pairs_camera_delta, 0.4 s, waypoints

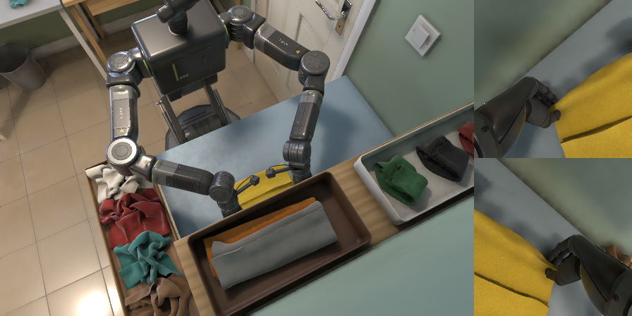R 17 237 1016, 1 37 93, 44 84 -33, 15, tips 15 32 124, 21 62 125, 4 61 125, -12 55 122, -28 65 110. L 219 145 1049, 1 36 93, -44 -84 33, 10, tips 15 -32 124, 21 -57 126, 4 -56 126, -13 -58 122, -28 -58 109. Base. Camera 1043, -3 -40 -92

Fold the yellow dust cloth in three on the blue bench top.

R: position x=-2 y=-4 z=+4 rotation rx=+0.0 ry=+0.0 rz=+0.0 grip=-15 thumb thumb_x=+0 thumb_y=+6 thumb_z=+0 index index_x=+0 index_y=-8 index_z=+0 middle middle_x=+0 middle_y=-7 middle_z=+0 ring ring_x=+0 ring_y=-8 ring_z=+0 little little_x=+0 little_y=-10 little_z=+0 | L: position x=-2 y=-4 z=+3 rotation rx=-0.1 ry=+0.0 rz=-0.1 grip=-10 thumb thumb_x=+0 thumb_y=-9 thumb_z=+1 index index_x=+0 index_y=+10 index_z=-1 middle middle_x=+0 middle_y=+10 middle_z=-1 ring ring_x=+0 ring_y=+8 ring_z=+0 little little_x=+0 little_y=+9 little_z=+0 | base forward=+0 left=+0 turn_left=+0.0
